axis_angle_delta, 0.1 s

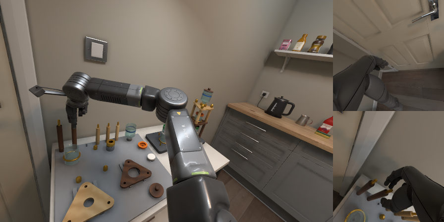R 654 -408 151, 0 0 -100, 87 -50 0, 30, tips 15 24 124, 24 70 125, 6 69 125, -10 41 66, -21 39 60. L 568 79 382, 0 0 -100, -100 0 0, 96, tips 15 12 123, 21 -106 124, 4 -106 125, -13 -107 122, -28 -104 102. Base. Head -68 17. Camera 165 -89 495, 27 -89 -38, -90 -37 24

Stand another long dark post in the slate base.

right position: 0.0 0.0 -1.2; thumb: 0.0 0.0 0.0; index: 0.0 0.0 0.0; middle: 0.0 0.0 0.0; ring: 0.0 0.0 0.0; little: 0.0 0.1 0.0
left position: 0.0 0.0 0.0
base: 0.0 0.0 0.0
head: 0.2 0.0
